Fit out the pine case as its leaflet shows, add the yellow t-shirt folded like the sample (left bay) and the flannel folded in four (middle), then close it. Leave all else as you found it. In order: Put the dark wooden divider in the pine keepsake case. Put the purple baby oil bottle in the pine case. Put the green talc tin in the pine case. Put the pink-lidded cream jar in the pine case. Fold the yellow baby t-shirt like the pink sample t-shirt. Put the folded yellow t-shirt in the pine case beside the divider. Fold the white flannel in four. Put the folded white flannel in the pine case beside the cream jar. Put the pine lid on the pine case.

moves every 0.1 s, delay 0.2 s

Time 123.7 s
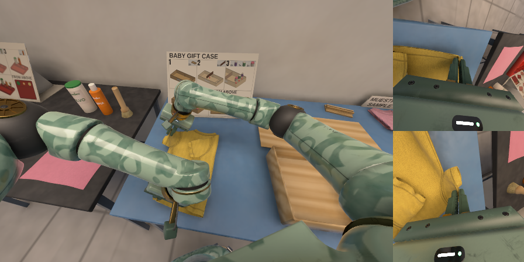C548 R473607347457590511413456521005e562566319 L468613285446583513419445519005e429538287 E482548

R518499495502500513500 L502502499502501510500
R519499496502500513500 L503503499502500509500
R520500495503500512500 L503504498502500507500
R520503495502500509500 L503504498502500505500
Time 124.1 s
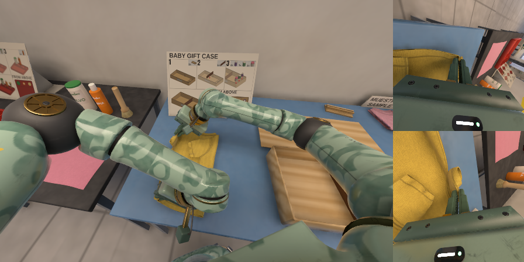C548 R481606345440578514424438518005e579572313 L469613285433572516430431517005e444536288 E482548

R519506495501500508500 L503504499501500504500
R518509496502500507500 L504505499501500503500
R517510496502500506500 L504505498501500503500
R516508496501500505500 L504504498
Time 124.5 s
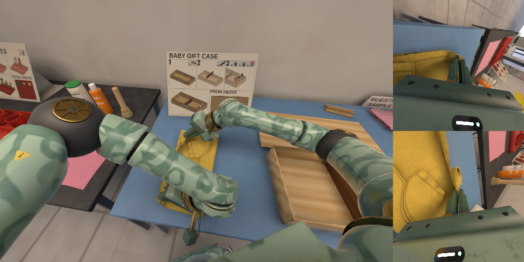C548 R490608343429569517433427516005e593575305 L470615285427566517435425515005e451538287 E482548

R514507496500500504500 L505504498500500501500
R512508496500500503500 L506504498e505508499
R511507497 L507503498e502511499
R510506498500500501500 L507502498e500512499
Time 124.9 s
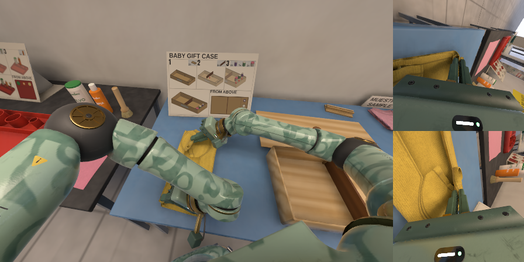C548 R496611341425563518438423515005e601576298 L472617284425564517438423514005e455540287 E482548

R508505498500500501500 L507502498e500512499
R507505498500500501500 L506502498e500511499
R504503499 L504501499
L501500499
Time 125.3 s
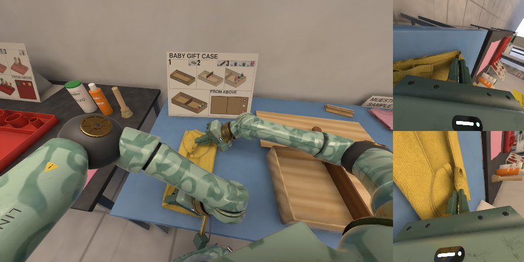C548 R501614340423562518440421514005e605575295 L475618283425564517437423515005e456545286 E482548

R500499499
hold
L500500500
hold
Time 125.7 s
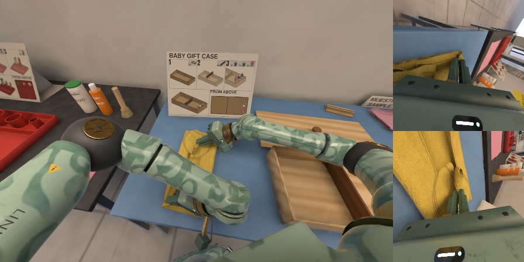C548 R501615340423562518440421514005e606575294 L476618283425564517437423515005e456546286 E482548

R501500500
R502500499
R504500498501500501500
R506501498
R507501498500500501500
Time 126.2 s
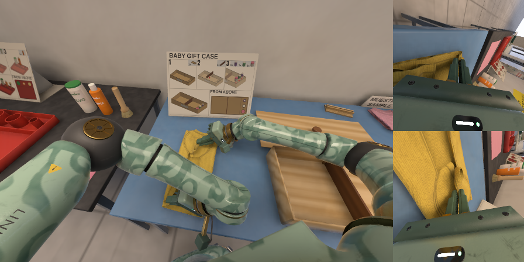C548 R502615340423561518440421514005e606575294 L476618283425564517437423515005e456546286 E482548

R508501498
R508501498500500501500
R508501498501500502500
R506501498
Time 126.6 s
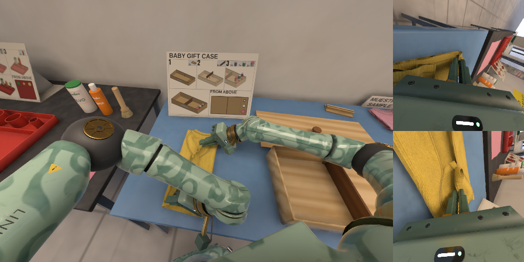C548 R505616339422560518441420514005e609574292 L476618283425564517437423515005e456546286 E482548

R505501498
R503500499
hold
hold
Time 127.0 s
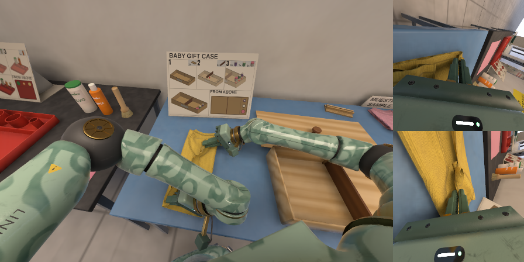C548 R508616338421559519443419513005e611573290 L476618283425564517437423515005e456546286 E482548

hold
R498497500500500500513 L498497500500500500512
R496494501500500500526 L496495501500500500525
R496493501 L495494501e498491501
R497494500 L496495500e497491501
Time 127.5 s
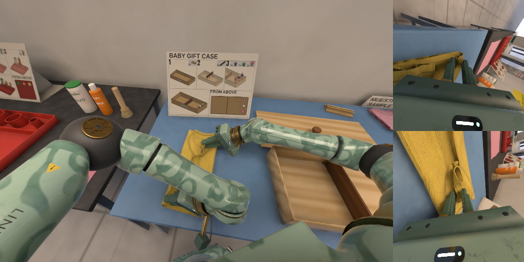C548 R507615339421559519443419513029e611573290 L475617284425564517438423514028e456546286 E482548

R505496498 L501496499499500496500e494494502
R513498497 L506498498498500492500e490497502
R518498496 L508498498497500489500
R520496495 L507497498497500486500
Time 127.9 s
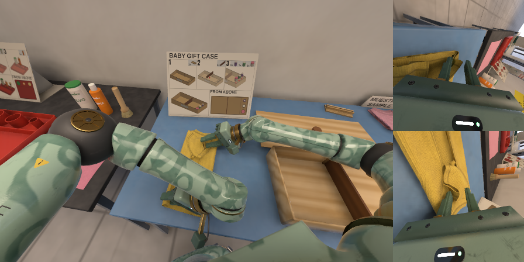C548 R508613338421559519443419513031e611572291 L475616284428568517434426516030e454542287 E482548

R519494495 L504497498497500484500e472497502
R516492496 L502496499497500485500
R510494497 L501497500498500491500
hold
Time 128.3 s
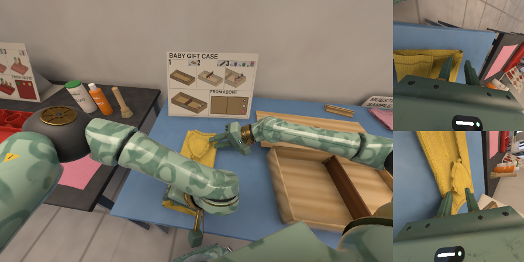C548 R517611337421559519443419513031e617566287 L478615283444582514420443519030e444542288 E482548

hold
L500500499
hold
hold
R501499499499501499500 L500500500499500498500
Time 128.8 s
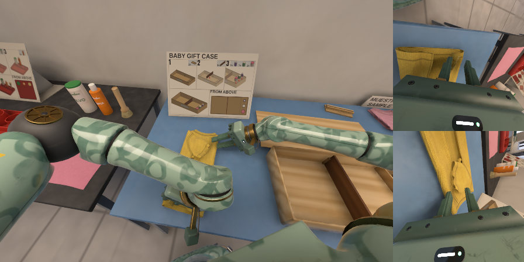C548 R518611336421559519443419513031e619563286 L478614283449585512417447519030e440542288 E482548

R502498499497502497500 L500501500499500495500
R502497498495503495500 L499501499498500493500
R503497497494505494504 L499501500498500490500
R504496496493506492500 L499501500497500488500
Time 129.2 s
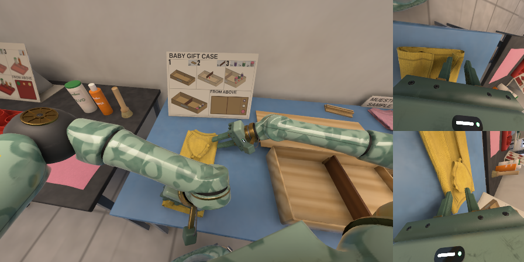C548 R519610336424562518441421517031e619563286 L478615283453587511415451520030e437543288 E482548

R504495496493506491500 L498501499497500487500
R504495496492506491500 L498502499497500486500
R505495495492506491503 L498502500497500486500
R505495496492506491500 L498501500497500487500
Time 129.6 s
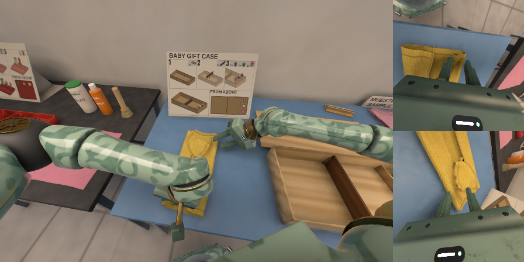C548 R520608334433572518434431531035e619560288 L477615283470595507407469522030e426547286 E482548

R504495496492506491500 L499501499497500487500
R504496496493506492500 L500505499497500488500
R504496496494505493503 L500508500498500490500
R503497497495503495500 L500508500499500493500
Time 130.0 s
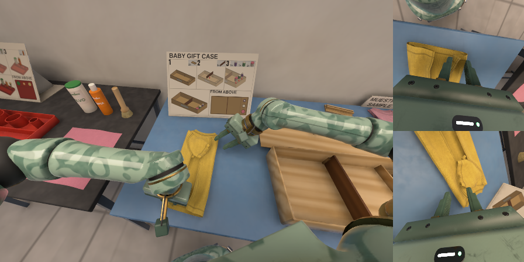C548 R523606333445582515430445545038e617559291 L477616283490599502403489523030e412553281 E482548

R502497498497502497500 L500506500499500495500
R501499499498501498500 L500503500
R500499499
R500499499500500500500
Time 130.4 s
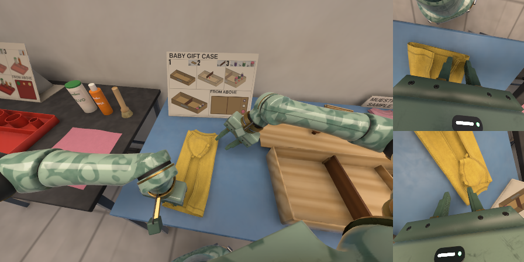C548 R524605332451586512429452552041e616559293 L477620283500600500403500523030e406558276 E482548

L500500499
hold
R500500499499501499500 L502500499
R500499499498503498500 L505500499
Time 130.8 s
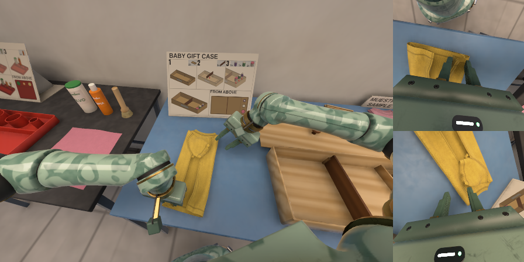C548 R524605331451587512429453552041e615559294 L477620283500600500403500523030e405559276 E482548

R501497499498505497500 L507499498
R501496498497507496500 L509499497
R501496497495509496500 L511500497
R502496497494510495500 L512500497
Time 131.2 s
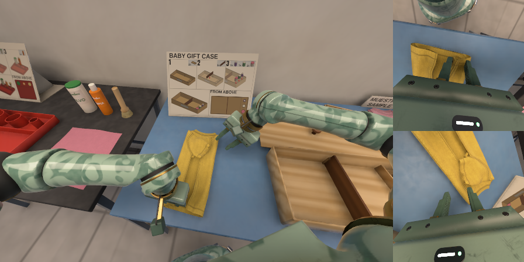C548 R524604331455588512430457557041e615559295 L479620282500600500403499523030e407559277 E482548

R502495497494510494500 L512498496
R502495497495510494500 L511496497
R502495497495510494500 L509493497500500499500
R501496497494510494500 L507490498
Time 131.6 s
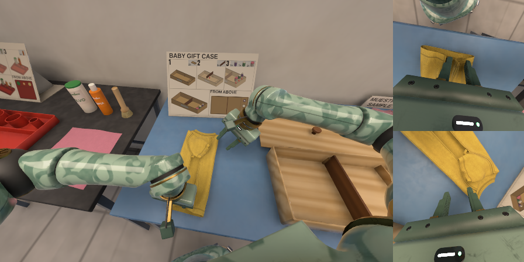C548 R525603330464593510437468571041e612558298 L484619281499600500403499523030e412560279 E482548

R501496497495509495500 L506490498
R501496498496507496500 L505491498
R501497498497505497500 L504493499
R501498499498504498500 L503495499
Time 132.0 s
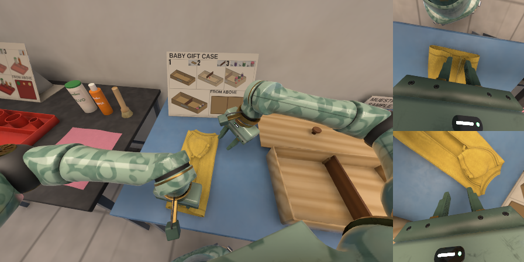C548 R525601329472596508446478581041e609557301 L487616280500600500403500523030e415558280 E482548

hold
R500499499
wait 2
R500499497499501499500 L496495502500498500503
R499499494499503497500 L491490506500495500510
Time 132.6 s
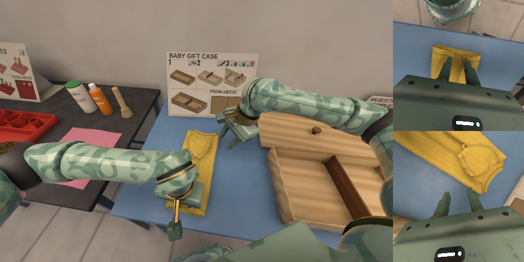C548 R526600329475597506450481584041e607556303 L488614280500600500403500523030e416557281 E482548

R498498492499506496500 L486485509500492500500
R497498489498507495500 L482481512500489500509
R497498486497509493500 L478477514500487500500e481490494
R497497485497510492500 L476476516500486500506
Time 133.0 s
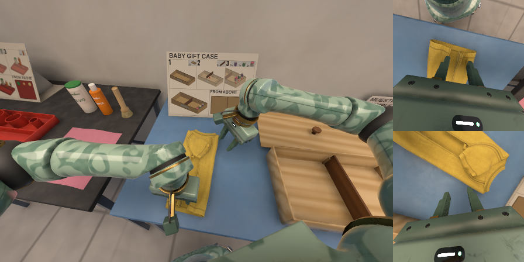C548 R525600327478597506454484587041e606555304 L485610283500600500401500516040e412555280 E482548

R497496485497510492500 L476482516500485500500
R497496484497510493500 L479488516500484501506
R496497483497511493500 L481493516500483501500
R495498483497511493500 L482495516500483500505
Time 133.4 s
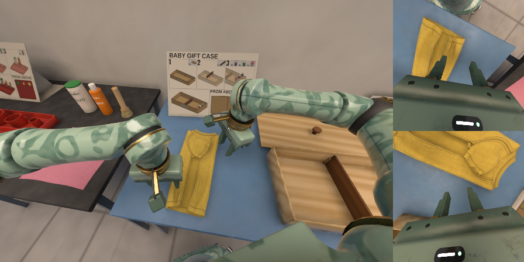C548 R524599320490599504466492594041e600553309 L475600289501600500400501495055e404550277 E482548

R490500481497511495500 L481496516500483500500
R485501478498511497500 L482496515500483500506
R481503477499511499500 L482496515500483500500
R479504476499512500500 L482496515500484500505
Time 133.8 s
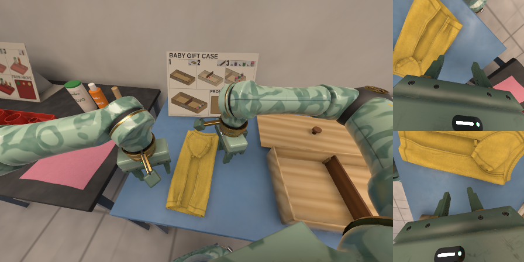C548 R521598313499600501482499598041e593549315 L466598297500600500405500469066e398549274 E482548

R478504475500512500500 L482496516500484500500
R478503476500512500500 L482496516500483500506
R478504476500512500500 L482496515500482501500
R478504476500511500500 L482496515500483501506
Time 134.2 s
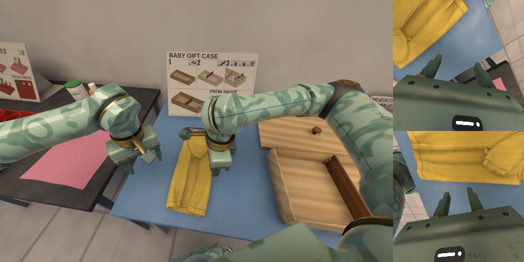C548 R512600302500600500499500600041e581548320 L458596304501600500416500446077e394549271 E482548

R478505476499511500500e467504505 L482495516501483500500
R479507477499511501500 L482495516501483500505
R480513480500507501500 L482496515500484500500
R481518484 L482496515500484500504
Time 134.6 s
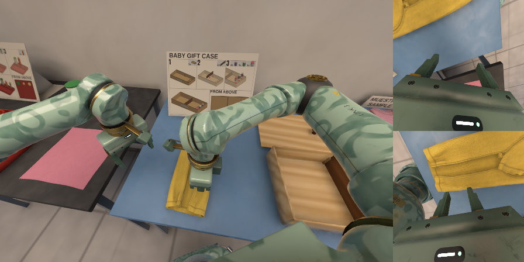C548 R502602292501600500517500599041e566548323 L450595311500600500433500425089e392548269 E482548

R483519487 L483497514500485500500
R487517490 L486497512500487501500
R490513493 L490497509501490501500
R493509494 L494498506501493500500
